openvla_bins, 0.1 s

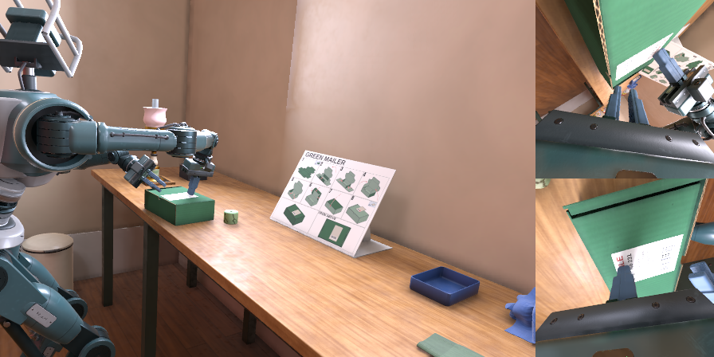R -285 48 1501, -34 90 27, -72 -7 -69, 0. L -384 28 1438, 80 55 -22, 60 -75 29, 14. Base. Camera 1226, 8 -98 -19

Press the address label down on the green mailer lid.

128 128 128 128 128 128 0 130 128 127 141 132 129 33 128 128 128
